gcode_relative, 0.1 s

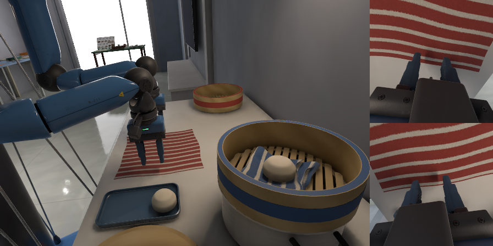R 393 6 44, 0 0 -100, 100 7 0, 41. L 378 216 44, 0 0 -100, -100 -7 0, 39. Base. Camera 512 -518 390, -3 91 -42, 100 -1 -9

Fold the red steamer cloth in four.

T1 G91 G1 X2.4 Y-0.4 Z-5.2 A-0.1 B0.0 C0.4 S41.3
T2 G91 G1 X1.7 Y1.8 Z-5.1 A0.0 B0.0 C0.3 S39.0
